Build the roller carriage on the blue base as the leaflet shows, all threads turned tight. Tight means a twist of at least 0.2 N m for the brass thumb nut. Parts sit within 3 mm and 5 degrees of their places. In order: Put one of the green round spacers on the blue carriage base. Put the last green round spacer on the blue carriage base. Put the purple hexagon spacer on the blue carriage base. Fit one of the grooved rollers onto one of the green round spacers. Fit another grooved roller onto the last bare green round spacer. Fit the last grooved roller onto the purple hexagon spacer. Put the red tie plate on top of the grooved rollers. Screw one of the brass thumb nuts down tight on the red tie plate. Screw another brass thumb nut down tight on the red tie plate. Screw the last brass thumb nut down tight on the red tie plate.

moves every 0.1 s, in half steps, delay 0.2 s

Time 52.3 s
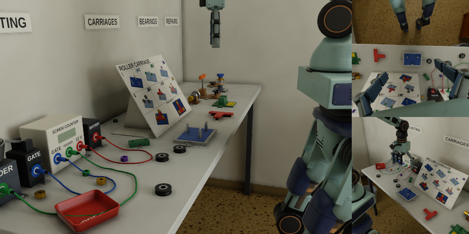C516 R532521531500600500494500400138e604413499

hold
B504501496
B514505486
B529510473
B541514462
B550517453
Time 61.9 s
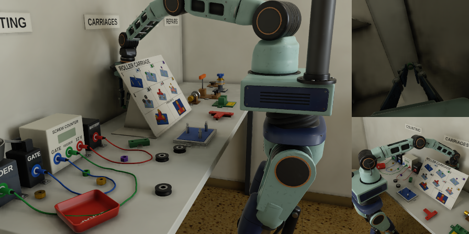C516 R438586608487599505407486534020e503484546

R503408499
R503390499
R505388498
R504388500
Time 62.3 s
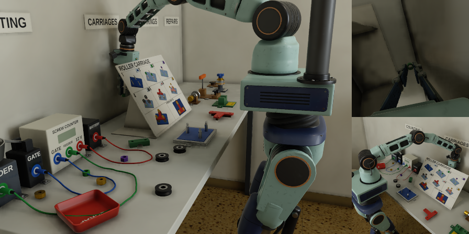C516 R439569608486599505407486534020e505475545

R504388500498498499500
R510390498498490499500
R517392496500480500500
R532398491500474500500
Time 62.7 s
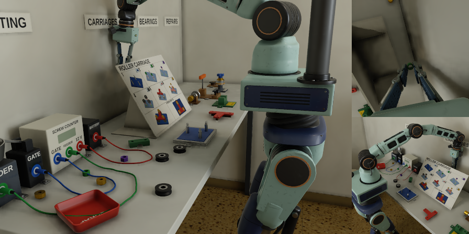C516 R440545608487599504407486533020e508464542

R549406486501472498500
R573434476499470497500
R593462469498470499500
R603490467498470499500
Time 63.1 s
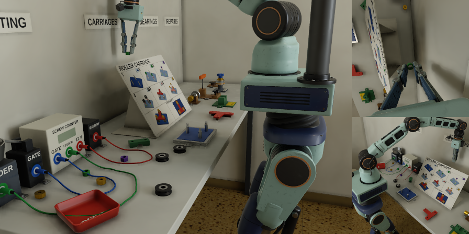C516 R449524606486599503402486514020e515452539

R604510467498470499500
R602530468499470497500
R598546471499470497500
R591560475499470497500
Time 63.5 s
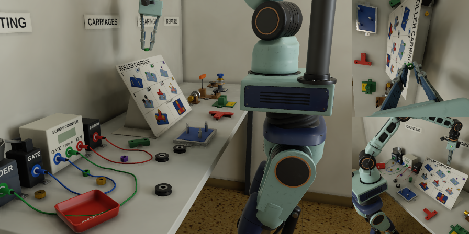C516 R471523599485599499401485491020e530434532

R583570478498470499500
R577578480500470500500
R573580480500472500500
R573582480501470498500
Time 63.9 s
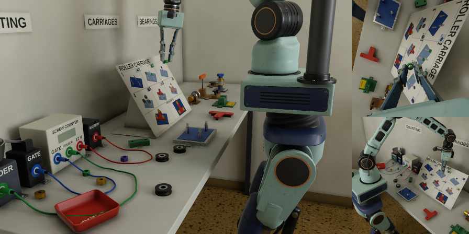C516 R490537594486599496406485469020e540428530

R573582480499470497500
R570584481498470499500
R568588483500472500500
R553590487500474500500
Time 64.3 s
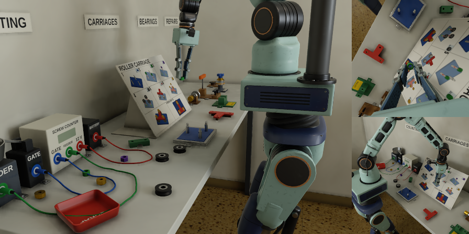C516 R506555590488599492415486449020e544429535

R534590490501478498500
R515572495501488498500
R505546498
R500520500502500501500
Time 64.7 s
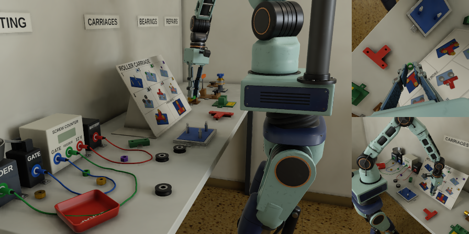C516 R516574588490599490425486435020e546436545

R500506500
hold
hold
B499500500
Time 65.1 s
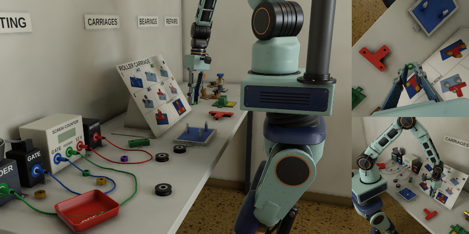C516 R516579588489599491426486434020e545439548

B498503500
B495508500
B491515500
B487521500
B484526500
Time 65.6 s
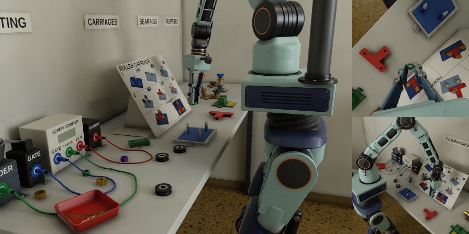C516 R516579586489599491426486434020e546439546

B482529500
B480532500
B479534500
B478536500
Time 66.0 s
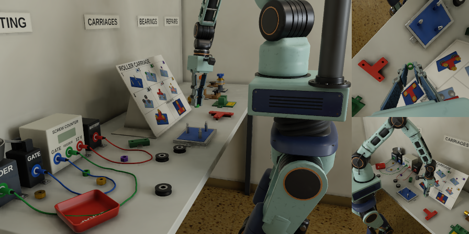C516 R519579574489599491426486434020e548439534

B479535500
B480533500
B482530500
B484526500
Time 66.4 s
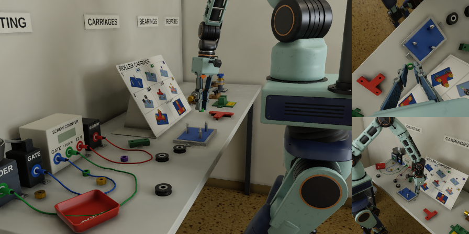C516 R522579556489599491426486434020e552439516

B486522500
B489517500
B493511500
B497505500
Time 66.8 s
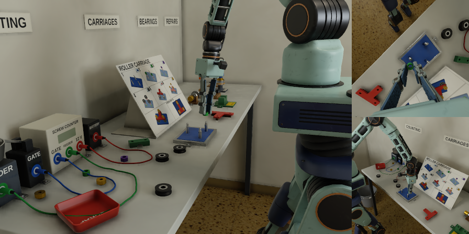C516 R525579542489599491426486434020e555439503

hold
hold
hold
hold
